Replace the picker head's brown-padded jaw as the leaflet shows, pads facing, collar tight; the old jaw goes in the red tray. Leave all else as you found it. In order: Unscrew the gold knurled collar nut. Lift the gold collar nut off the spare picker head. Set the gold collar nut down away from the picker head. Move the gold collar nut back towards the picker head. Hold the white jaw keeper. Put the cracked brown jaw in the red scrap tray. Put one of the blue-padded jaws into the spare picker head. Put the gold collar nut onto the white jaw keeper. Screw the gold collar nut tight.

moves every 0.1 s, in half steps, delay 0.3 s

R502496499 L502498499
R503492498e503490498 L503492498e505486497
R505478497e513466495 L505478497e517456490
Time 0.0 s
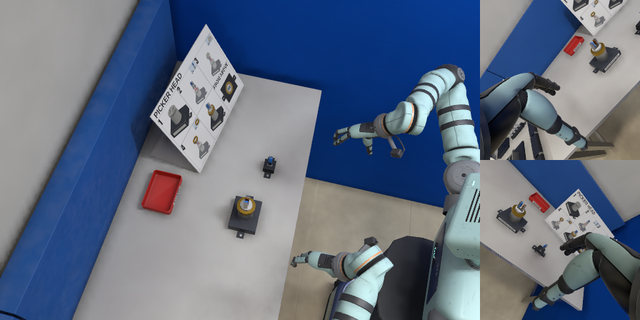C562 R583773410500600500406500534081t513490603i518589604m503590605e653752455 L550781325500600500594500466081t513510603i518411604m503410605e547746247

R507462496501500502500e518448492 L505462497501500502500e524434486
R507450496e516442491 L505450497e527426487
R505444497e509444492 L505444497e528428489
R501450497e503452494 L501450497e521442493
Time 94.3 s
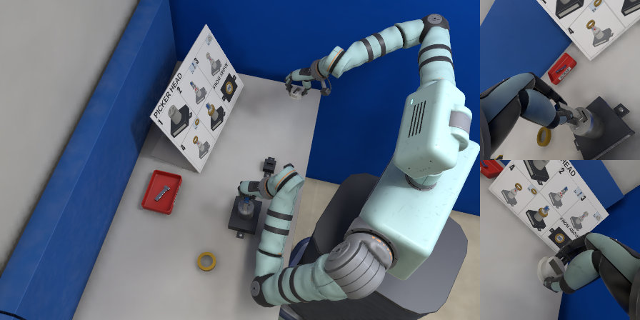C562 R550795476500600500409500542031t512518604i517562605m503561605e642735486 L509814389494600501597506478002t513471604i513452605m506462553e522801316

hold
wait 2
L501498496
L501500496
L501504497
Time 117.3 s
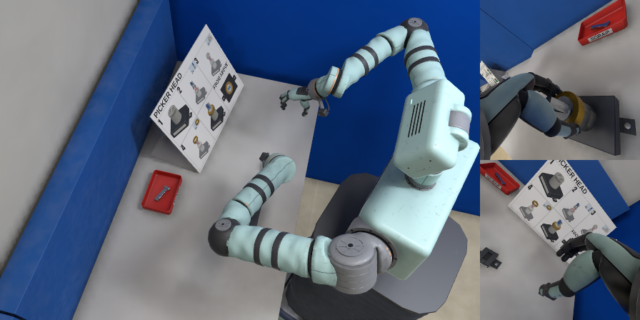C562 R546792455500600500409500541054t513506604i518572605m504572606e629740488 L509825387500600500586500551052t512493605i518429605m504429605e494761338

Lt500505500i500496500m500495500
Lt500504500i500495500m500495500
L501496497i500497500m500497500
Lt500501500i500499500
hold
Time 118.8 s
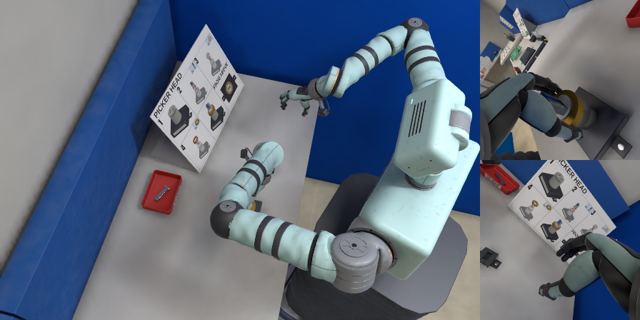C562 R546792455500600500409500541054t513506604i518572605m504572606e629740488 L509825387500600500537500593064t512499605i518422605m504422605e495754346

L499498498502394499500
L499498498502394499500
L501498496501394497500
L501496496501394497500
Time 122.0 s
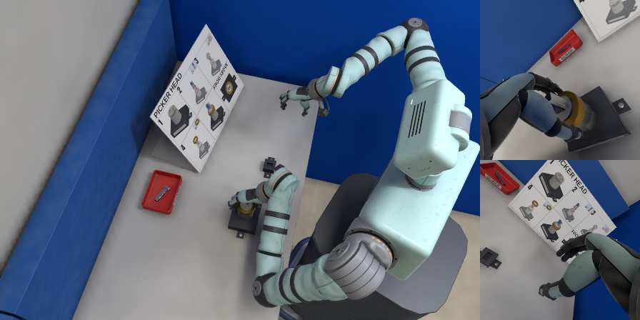C562 R546792455500600500409500541054t513506604i518572605m504572606e629740488 L509825387500600500600500501063t512499605i518423605m504423605e523802316

Lt501496500i500503500m500502500
Lt502478497i499513499m500507499
Lt503461491i499522497m500511498
Lt504456487i499527495m500514497
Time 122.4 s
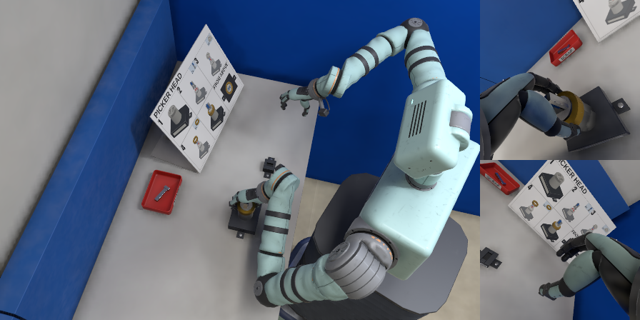C562 R546792455500600500409500541054t513506604i518572605m504572606e629740488 L509825387500600500600500501055t512495605i518428605m504428606e524802316

L501496497t503459488i499526495
Lt503461489m501516497
Lt502466491i499523496m501513497
Lt502473494i499518497m501511498
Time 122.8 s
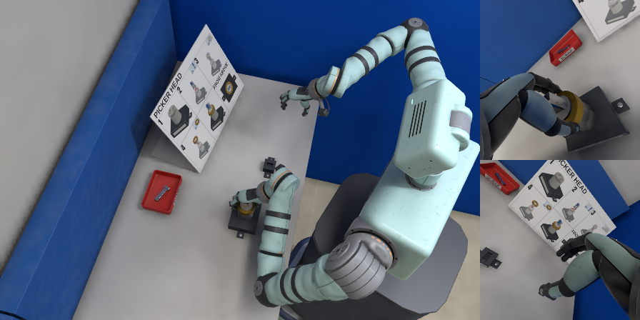C562 R546792455500600500409500541054t513506604i518572605m504572606e629740488 L509825387500600500600500501050t513491605i519429605m503428605e524802316

Lt501481497i499513499m500508499
L501496497500502500500t501486498i498509499m500506499e499500498
L501496497500522500500t500489499i499507499m500505499e468480482
L501496497500548500500t500491500i499506500m500504500
L501496497501576497500t499488499i500508500m501505499
L499496498501596497500t500481498i500512499m501507499
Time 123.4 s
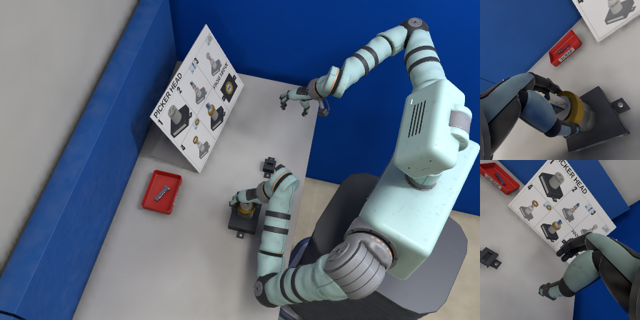C562 R546792455500600500409500541054t513506604i518572605m504572606e629740488 L509825387500600500600500498051t513492604i518429605m503428605e524802316

L499496498499606498500t501471495i499518498m501511498
L501496497499610498500t502462491i499524496m500513498
L501496497501610497500t502463491i499523496
L501496497501610497500t502465491i499522496
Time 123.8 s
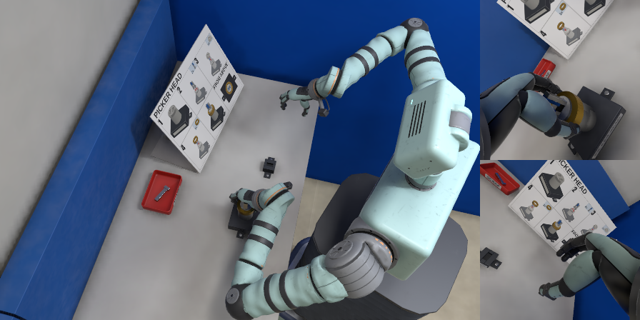C562 R546792455500600500409500541054t513506604i518572605m504572606e629740488 L509825387500600499581500442051t513493604i518429605m504429605e505786305

L499496498501604497500t502467492i499521497m501512498
L499496498501598497500t502471494i499518498m501511498
L497496499501592497500t501476496i500515499m501509499
L496496501499588498500t500480497i500512499m501507499
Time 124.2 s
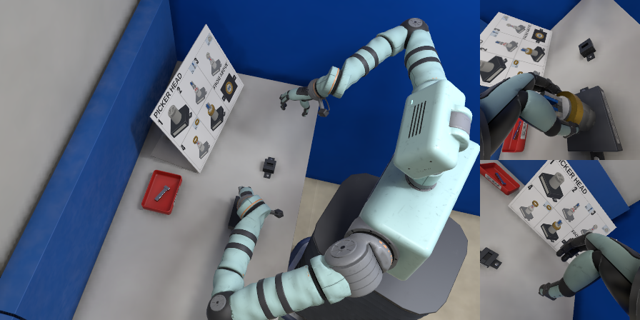C562 R546792455500600500409500541054t513506604i518572605m504572606e629740488 L509825387499600499522499402050t512492605i518430605m503429605e495766295

L496496501500590500500t499485498i500510499m501506499
L500496500499600498500t497486498i499509499
L501496502499606498500
L501496502499608498500t498482498i499512499m500508499
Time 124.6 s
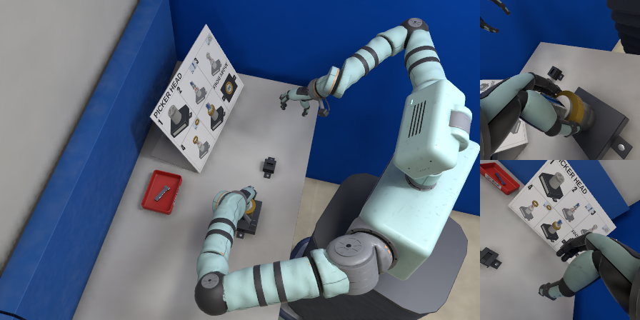C562 R546792455500600500409500541054t513506604i518572605m504572606e629740488 L509825387499600499446499416051t514492605i518429605m503429605e488751302

L501496502500608500500t499476496i499516498m500509498
L501494504500610500500t499472495i499518498m500511498
L503494503500610500500e512492598
L503494503498608501500
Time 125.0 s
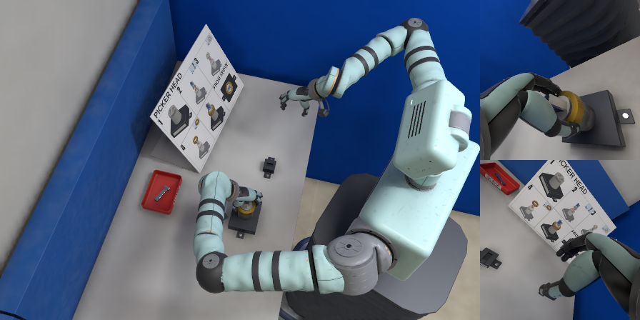C562 R546792455500600500409500541054t513506604i518572605m504572606e629740488 L509825387500600500402500479051t513492604i518429605m503428605e488755315

L503494503499608503500t499474495m501510498
L503494503501608502500t499475495i499516498
L503494503500610500500t498476496m501509499
L504494501498610501500t498477497i499515499e518486549
